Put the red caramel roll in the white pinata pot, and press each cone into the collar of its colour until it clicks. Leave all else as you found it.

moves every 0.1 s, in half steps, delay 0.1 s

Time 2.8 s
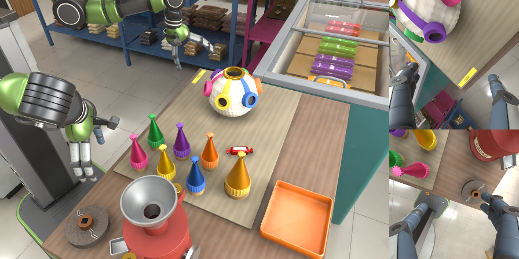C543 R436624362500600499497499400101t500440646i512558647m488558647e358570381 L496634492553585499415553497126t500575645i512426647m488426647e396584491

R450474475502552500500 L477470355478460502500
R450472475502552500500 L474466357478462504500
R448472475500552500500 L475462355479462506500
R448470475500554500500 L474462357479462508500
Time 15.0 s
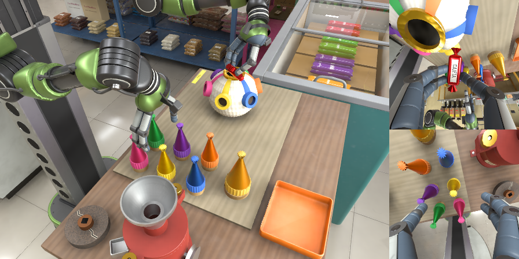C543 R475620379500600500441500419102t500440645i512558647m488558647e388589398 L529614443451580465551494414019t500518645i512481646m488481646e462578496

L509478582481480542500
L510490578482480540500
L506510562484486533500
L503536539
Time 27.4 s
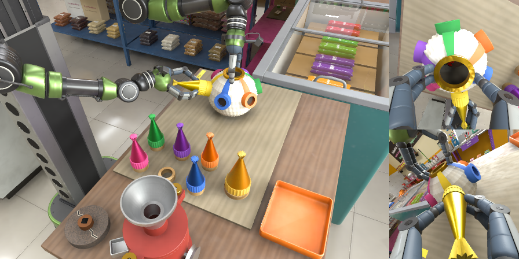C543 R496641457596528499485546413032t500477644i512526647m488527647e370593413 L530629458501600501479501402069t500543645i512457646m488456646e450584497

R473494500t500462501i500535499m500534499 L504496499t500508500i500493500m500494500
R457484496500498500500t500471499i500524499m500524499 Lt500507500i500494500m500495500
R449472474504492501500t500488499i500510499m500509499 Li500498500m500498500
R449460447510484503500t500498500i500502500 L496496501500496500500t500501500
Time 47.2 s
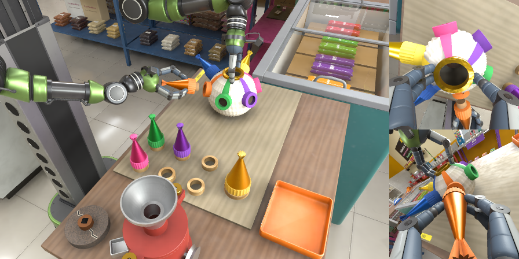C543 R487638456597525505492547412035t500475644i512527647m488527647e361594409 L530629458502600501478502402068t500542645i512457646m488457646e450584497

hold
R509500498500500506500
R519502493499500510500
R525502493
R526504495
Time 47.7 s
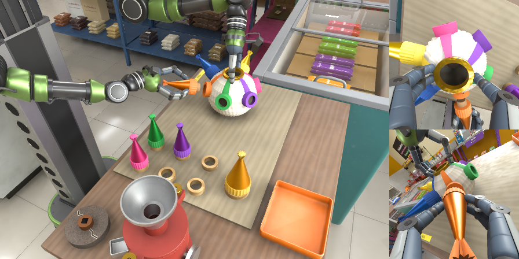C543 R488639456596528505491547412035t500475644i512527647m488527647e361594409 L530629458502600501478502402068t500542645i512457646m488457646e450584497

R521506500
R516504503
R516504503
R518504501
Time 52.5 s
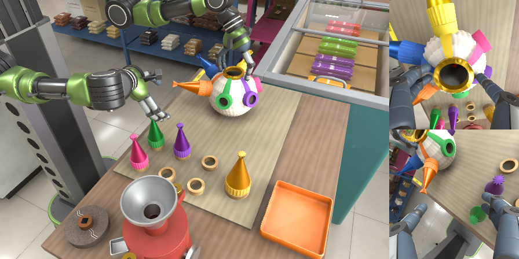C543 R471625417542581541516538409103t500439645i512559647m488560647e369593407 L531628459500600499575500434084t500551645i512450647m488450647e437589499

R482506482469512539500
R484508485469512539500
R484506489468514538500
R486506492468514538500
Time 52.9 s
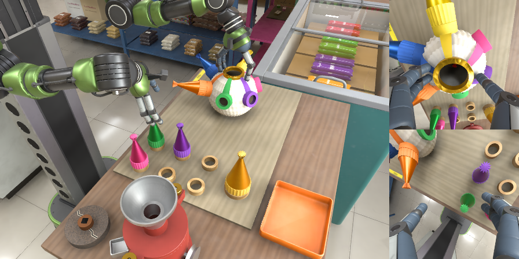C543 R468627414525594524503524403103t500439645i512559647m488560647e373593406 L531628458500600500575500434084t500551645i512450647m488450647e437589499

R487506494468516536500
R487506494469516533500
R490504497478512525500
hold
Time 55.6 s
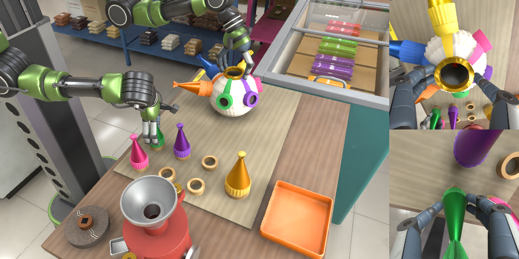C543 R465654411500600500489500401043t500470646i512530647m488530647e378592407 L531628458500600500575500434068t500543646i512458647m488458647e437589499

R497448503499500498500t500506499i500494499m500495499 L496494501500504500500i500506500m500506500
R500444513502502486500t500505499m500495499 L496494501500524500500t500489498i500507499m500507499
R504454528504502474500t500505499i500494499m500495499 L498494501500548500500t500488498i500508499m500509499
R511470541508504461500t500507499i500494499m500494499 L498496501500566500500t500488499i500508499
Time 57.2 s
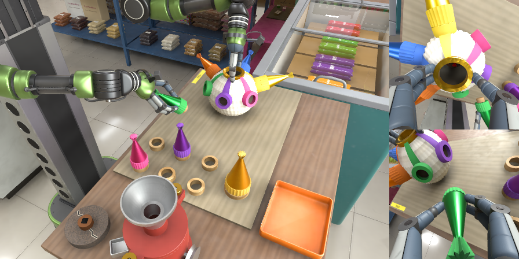C543 R479642438574566511492525404035t500475644i512527647m488527646e352593409 L530628458501600500476500403066t500540646i512458647m488458647e451584497

R521496561506508452500 L488532505
R522494559504508453500t500518494i500484495m500484496 L488534505t500490498i500508499m500509499
R524492559503510457500 Lt500494499i500504500m500505500
R526490558502510459500t500519493i500482495m500483495
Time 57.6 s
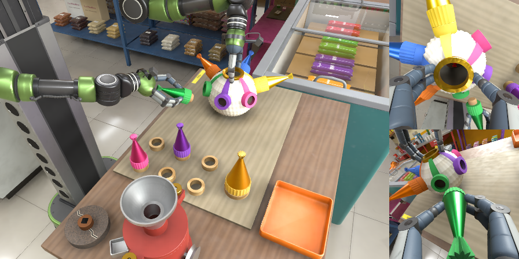C543 R483641448589544510495530405034t500475644i512527647m488527646e353593407 L530629458502600501476501403066t500541645i512458646m488458646e451584497

R524488553503510463500
R518490539502506473500t500521492i500481494m500482494
hold
Rt500522492i500480494m500480494
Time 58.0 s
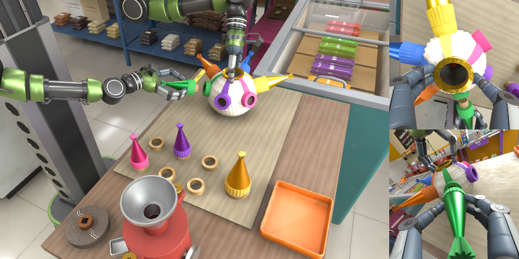C543 R486639456596527506496532405034t500476644i512527647m488527646e359593408 L530629458502600501476502403067t500541645i512457645m488457646e451584497

Rt500523491i500479493m500479493
hold
Rt500524490i500477492m500478492
R506500502499502502500
R514502502497506503500t500526490i500476492m500477492
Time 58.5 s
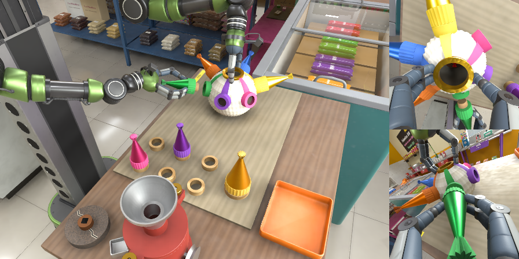C543 R487639456597525506497532405034t500476644i512527647m488527647e360594408 L530629458502600501476501403067t500541645i512457645m488457646e451584497

R522504503497508503500
R530506505t500527489i500475491m500475492
R532506504
R530506505t500528488i500473490m500474491
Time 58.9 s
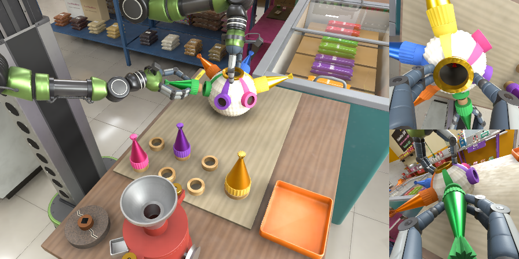C543 R490639456596527502493531405034t500476644i512527647m488527647e362594409 L530629458502600501476501403067t500541645i512457645m488457646e451584497

R527506502
R526506504
R527508502
R530508503
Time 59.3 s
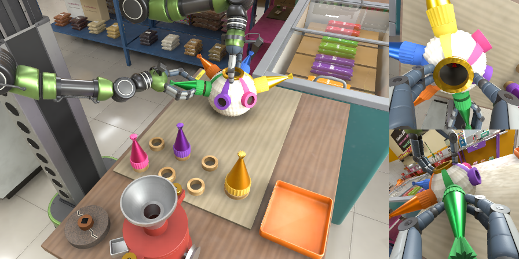C543 R494640457596527502493531405034t500476644i512527647m488527647e366593411 L530629458502600501476501403067t500541645i512457645m488457646e451584497

R529508502
R530506503
R532506503t500527488i500475491m500475491
hold
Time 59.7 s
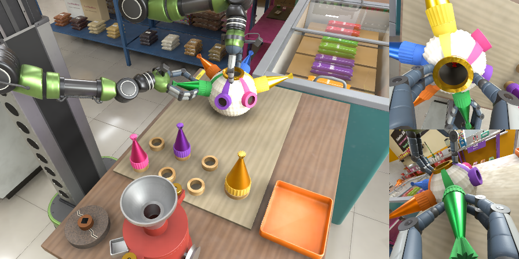C543 R496641457596527502493531405033t500477643i512527647m488528647e369593412 L530629458503600501475502403068t500541645i512455646m488456646e451584497

R522506503
R508502500
R500500500
R496500501
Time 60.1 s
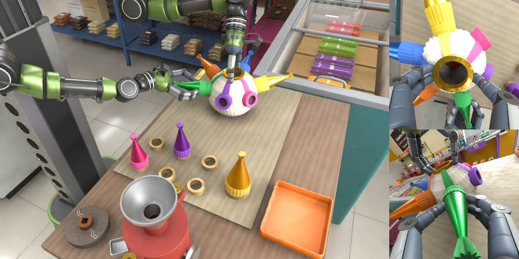C543 R496641457596527501493531405033t500478643i512528647m488529647e370593412 L530629458502600501475501403069t500541645i512455646m488455646e451584497

R494500500
R494500500
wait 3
R498500499t500514495i500486496m500486496 L497518503t500496501i500506501m500506501
R500502500t500501500i500500501m500500501 L499510504t500501501i500501501m500501501
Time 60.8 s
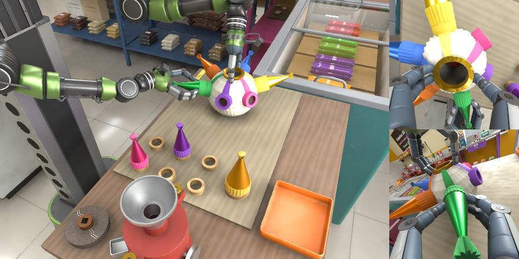C543 R496641457596527502493531405034t500478643i512529647m488529647e369593412 L530629458502600501476501403069t500541645i512455646m488456646e451584497

R498500499t500499500i500502500m500502500 L501502502t500507501i500496501m500496501
R492500500t500498500i500503500m500503500 L504498501t500509501i500495501m500494501
R475494499t500497500i500504500m500504500 L502496501t500509500i500495500m500494500
R457488496t500491501i500507500m500507500 Lt500507500i500496500m500496500
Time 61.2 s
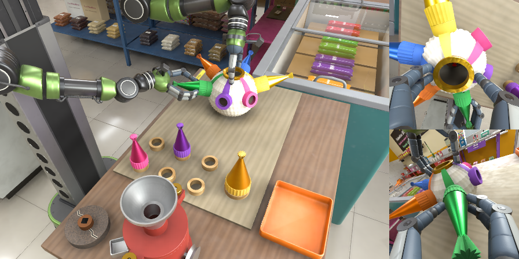C543 R496641457596527502493531405039t500475643i512531647m488531647e368593412 L530629459500600500476500403080t500549646i512451647m488451647e451584497

R453476477503496505500t500481501i500515499m500514499 L496496501t500502500i500499500
R461468457505492512500t500474502i500521499m500521499 L496496501500494500500m500499500
R477462432506488521500t500474501i500522499m500522499 L496496501500470500500t500498500m500501500
R488462415505486526500t500482501 L498498499500440500500
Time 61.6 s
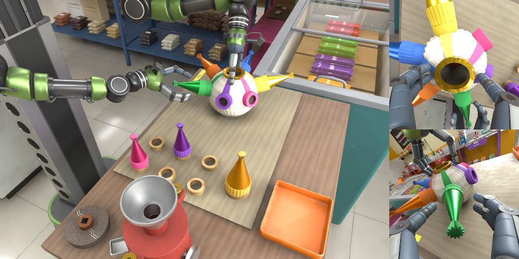C543 R490637453595530505494532406077t500454645i512548647m488548647e360594409 L530628459500600500477500403086t500553646i512449646m488449647e451584498

R497462405505484533500 L498500499500418500500
R503462401504486537500t500496500i500502500 L498500499500406500500
R505460401502488542500m500501500 L498500499501402498500
R506456404501490544500 L498498499501402498500
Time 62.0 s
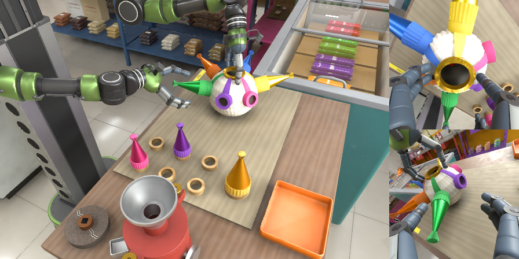C543 R489631439588545514497535406101t500440646i512559647m488559646e355593409 L531628459499600500520500402084t500551646i512449646m488450647e446586499

R507454408500494548500 L496498499501402498500
R508456412498498549500 L496498499499406498500
R509458421497500551500 L498498499499432498500
R507462427495502551500 L498500499
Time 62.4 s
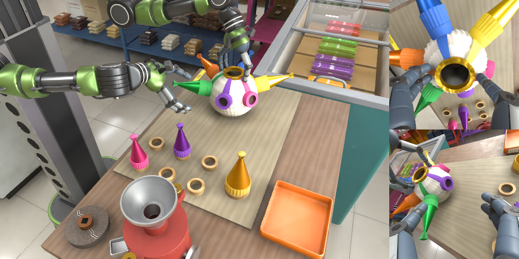C543 R491624425573566517493533406102t500440646i512559647m488559646e361594409 L530628459500600500567500426084t500551646i512449646m488450647e439589499

R505470435495506551500
R501478442495508551500 L498500499500496500500
R497492447493512550500 L498498501500498500500
R494502450493512550500
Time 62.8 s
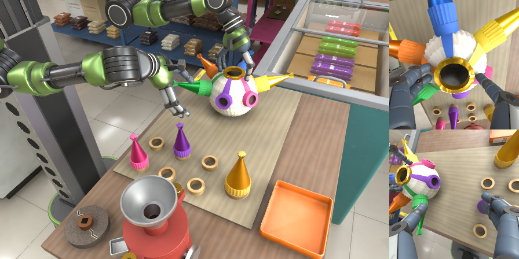C543 R491620414553584514482527406102t500440646i512559647m488559646e373593407 L531628459500600500575500433084t500551646i512449646m488450647e437589499

R490512455491514550500
R489518459492514548500
R488524463492516548500
R485526466492518548500
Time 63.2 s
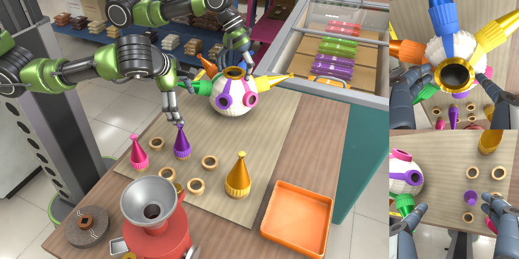C543 R490623407529595507469517407102t500440646i512559647m488559646e384591405 L531628459500600500575500434084t500551646i512449646m488450647e437589499

R483528468491518545500
R483526472491516543500
R487518479493512531500
hold
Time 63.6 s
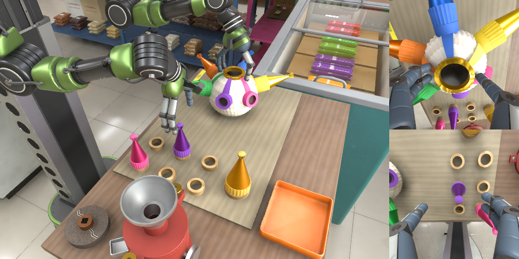C543 R487627402505600501457503410102t500440646i512559647m488559646e392588403 L531628459500600500575500434084t500551646i512449646m488450647e437589499

hold
R496500499
hold
hold
R498544499t500508500i500492500m500491500 L499498498t500492500i500509500m500508500
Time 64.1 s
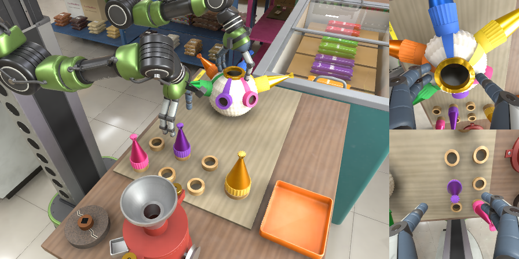C543 R486628401500600500455500410102t500440646i512559647m488559646e395587402 L530628459500600500575500434084t500551646i512449646m488450647e437589499

R499588498t500511500i500488500m500488500 Lt500489500i500512500m500512500
R498618499t500511500i500488500m500488500 Lt500489500i500512500m500512500
R498618499t500511500i500488500m500488500 Lt500500499i500501500m500501500
R498598499t500511500i500488500m500488500 Lt500497500i500502500m500502500
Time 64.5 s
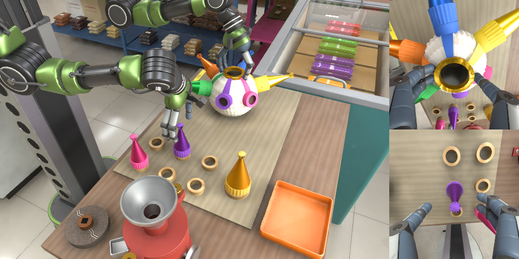C543 R486638401500600500455500410082t500449646i512549647m488549646e394588403 L531628458500600500575500434070t500544646i512457647m488457647e437589499

R496576499t500511500i500488500m500488500 Lt500496500i500502500
R496548499t500512500i500488500m500488500 Lt500493500i500504500m500504500
R498528499t500512500i500488500m500488500 Li500505500
Rt500512500i500488500m500488500 Lm500505500
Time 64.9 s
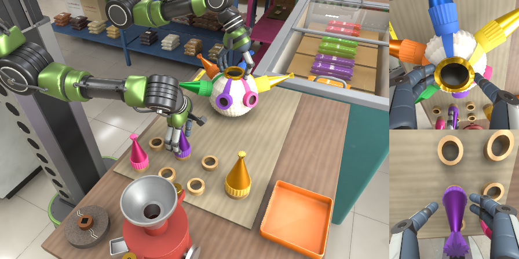C543 R486652400500600500456500410056t500462646i512535647m488535647e394587402 L531628458500600500575500434069t500544646i512457647m488457647e437589499

Rt500512500i500489500m500489500
R498496501t500505498i500497499m500498499 L496498501
R498488501
R496468501 L498496499
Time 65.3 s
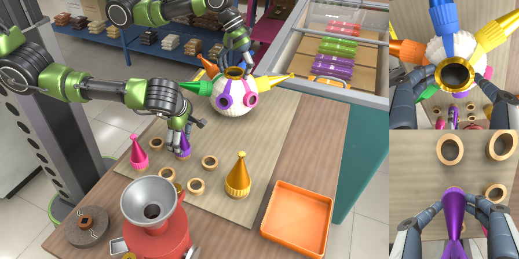C543 R486654400500600500455500411042t500470647i512529648m488528647e394587402 L531628458500600500575500434068t500544646i512458647m488458647e437589499

R497450503501500498500t500507499i500494499m500495499 L498494499500504500500t500492499
R495446517502500486500t500505500i500494499m500494500 L496494501500530500500t500491499i500505499m500505499
R490456533504500472500t500506500i500493499 L496494501500558500500t500490499i500507499m500506499
R489470549506500460500t500507499m500494499 L498494501500582500500t500490499i500508499m500507499
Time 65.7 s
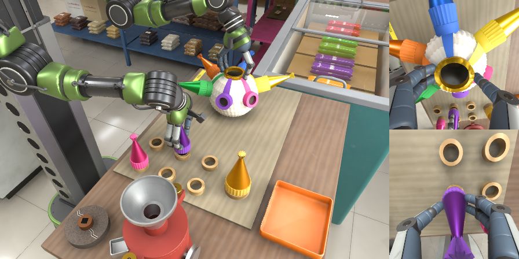C543 R487648401502600500455501410038t500472645i512527647m488527646e393588403 L531628458500600500572500431067t500543645i512459647m488459647e438589499

R490480560506498454500t500508498i500493499m500494499 L499494502499594498500t500489499i500509499m500509499
R495488565507498450500t500509497i500492498m500493498 L501494498496598499500t500489499i500510499m500511499
R499494566505498447500 L501496498498598499500
R501498567505498447500t500510498i500490498m500491498 L501496498498598499500
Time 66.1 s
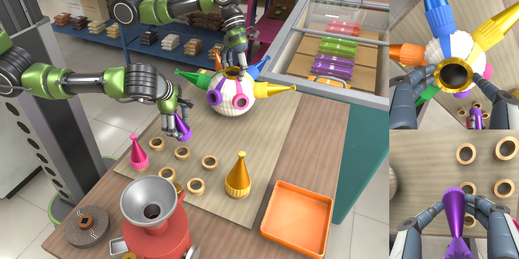C543 R486644410524597503458513410037t500473645i512527647m488527647e379592406 L530628459500600501534501406066t500541645i512459646m488458647e443588499

R500498569505498447500t500511497 L499496498498594499500
R498498568505500447500t500512497i500489497m500490497 L499496498498570499500
R496498570507500448500 L497498497
R493498571505500447500t500514496i500488497m500489497 L494504498
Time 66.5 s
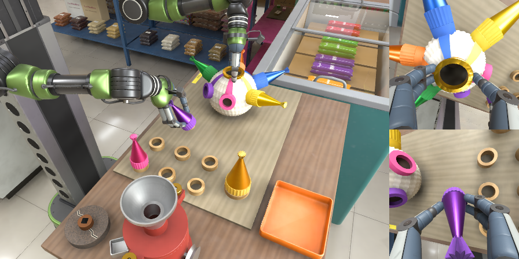C543 R487643421551586506465527411036t500473645i512526647m488526647e366593409 L531628459500600501484501401065t500541645i512460646m488458647e450584498

R493498571505500449500 L492514500
R493498573505502449500t500516496i500487497m500488497 L489524503
R493496573505502449500 L486534504
R493496573502502452500t500517495i500486496m500486496 L488534505
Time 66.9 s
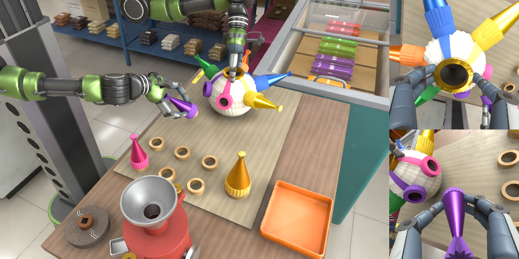C543 R487642433573568508474539412036t500473645i512526647m488526646e358593409 L530628458501600501477501403065t500541645i512460646m488459646e451584497

R495494572501502454500 Lt500490499i500507501m500508500
R497490572501504456500t500518494i500484495m500485495 Lt500494500i500504501m500505500
R500488571500504458500
R501486571499504460500t500520493i500483494m500483495
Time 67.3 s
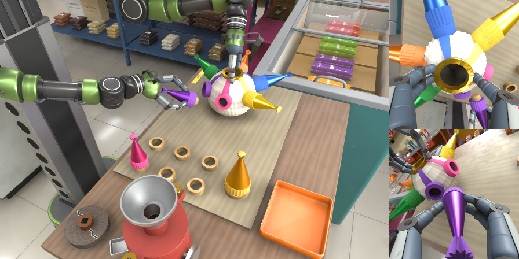C543 R487641444588547508484545412035t500474645i512526647m488526646e356593408 L530629458502600501477502403066t500542645i512459645m488458646e451584497

R501488567499504462500
R502490549498504472500t500521492i500481494m500482494
R501494525499504483500
Rt500523492i500480494m500481494
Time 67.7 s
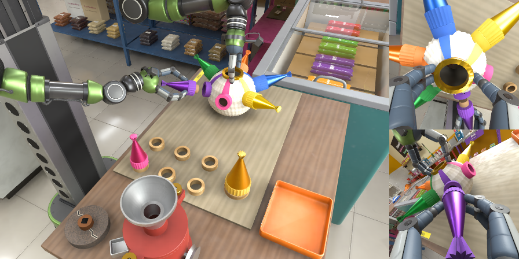C543 R487639455596528506492548412035t500474645i512526647m488526646e360594409 L530629458502600501477502403066t500542645i512459645m488458646e451584497

R501498502
Rt500524491i500479493m500479493
hold
Rt500526490i500477492m500478492
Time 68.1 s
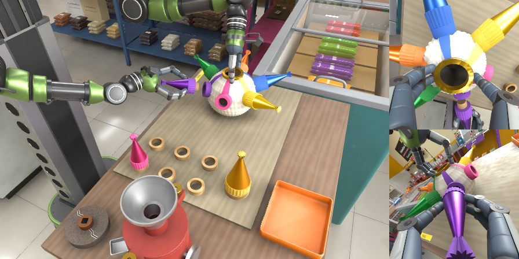C543 R487638456597525505492548412035t500474645i512526647m488526646e361594409 L530629458502600501477502403066t500542645i512459645m488458646e451584497

hold
Rt500527489i500476491m500476491
R504500501
Rt500529488i500474491m500475491
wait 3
R511502493499498502500i500473490m500474490
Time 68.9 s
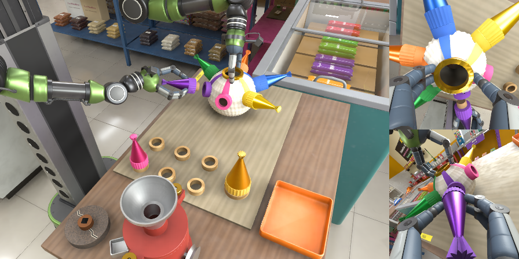C543 R487638456597525505492548412035t500474645i512526647m488526647e361594409 L530629458502600501477502403066t500542645i512459645m488458646e451584497

R517504486501498504500
R523506486501498504500
R521506492
R518506497499498502500
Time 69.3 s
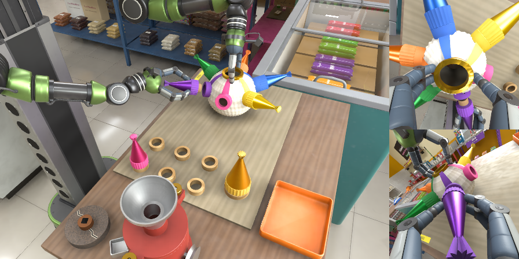C543 R489639454596527506492548412035t500474645i512526647m488526647e362594409 L530629458502600501477502403066t500542645i512459645m488458646e451584497

R515504500
R516504503
R518504503
R522506504
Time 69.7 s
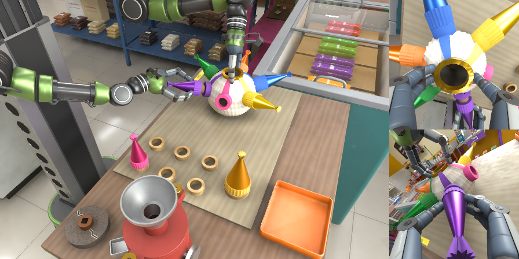C543 R492640454596527507493548412035t500474645i512526647m488526647e364594410 L530629458502600501477502403066t500542645i512459645m488458646e451584497

R524508503
R528508504
R530508505
R528508504
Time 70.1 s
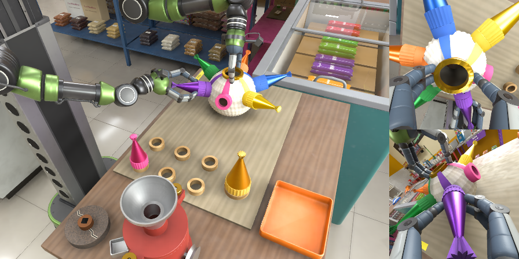C543 R495641455596527507493548412035t500474644i512527647m488526647e368593412 L530629458502600501477502403067t500542645i512459645m488458646e451584497

R532508505
R530508503t500530487i500474491m500475491
R528508504
R516506503
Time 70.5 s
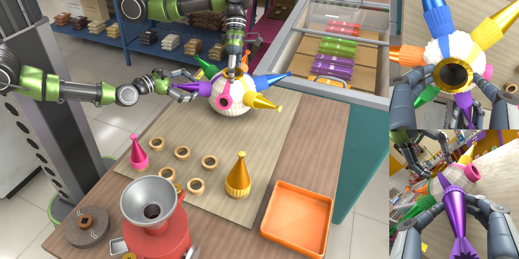C543 R496641455596527507493547412035t500475644i512527647m488527646e370593412 L530629458503600501477502403067t500541645i512457646m488457646e451584497

R504502501
R498500501
R493500502
hold
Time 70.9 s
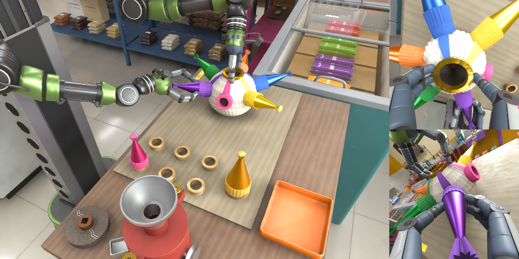C543 R496641455596527506492547412033t500476643i512526646m488526646e369593412 L530629458502600501477502403067t500542645i512457645m488457646e451584497

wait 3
R498500501t500514495i500486496m500487496 L493520504t500496500i500505501m500505501
R499500502t500499500i500499500m500499500 L494512505t500501500i500500501m500500501
R498500501t500498500i500501500m500501500 L497504503t500507500i500495501m500495501
R494498500t500498500i500502500m500503500 L499496504t500509500i500493501m500493500
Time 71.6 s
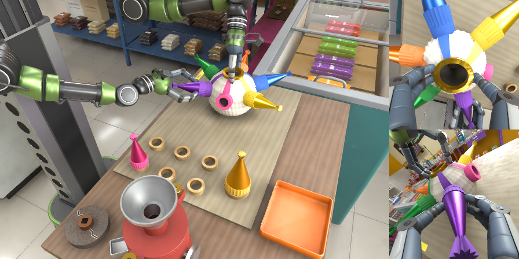C543 R496641455596527507493547412035t500475643i512528647m488527647e369593412 L530629459502600501477502403068t500542645i512457645m488457646e451584497

R475494499t500498500i500503500m500503500 Lt500509500i500493501m500493500
R457488491t500493501i500508500m500508500 Lt500506500m500495500
R441480459504490499500t500482502i500516500m500515500 Lt500502500i500498500m500498500
R435476424509478498500t500475502i500522500m500522500 L494496500500494500500
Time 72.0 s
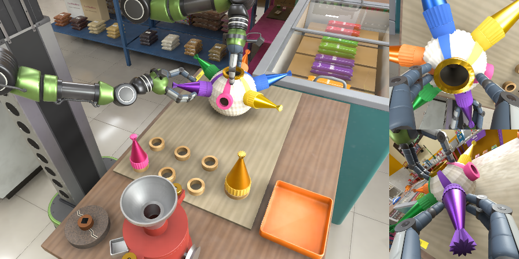C543 R493640455596528507493547412043t500471644i512531647m488531647e365594411 L530629459500600500477500403085t500552645i512450647m488450646e451584498

R435474391511468503500t500474501i500523499m500524500 L496496499500470500500t500499500i500501500m500501500
R436474374512462510500i500516499 L496498499500442500500
R439472369507462519500 L498500499500418500500
R441468369503464526500 L498500499500408500500
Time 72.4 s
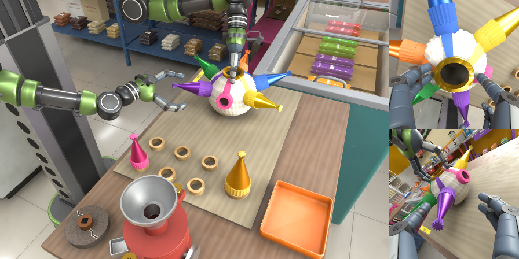C543 R484636441594528522504552415096t500443646i512556647m488556647e354593409 L530628459500600500490500401085t500552645i512450647m488450646e449585498

R444464374498468533500 L498500499498404499500
R448460380494474540500 L498498499499404498500
R456458391489482543500 L498498499499402498500
R463458401486488546500 L498498499501408498500
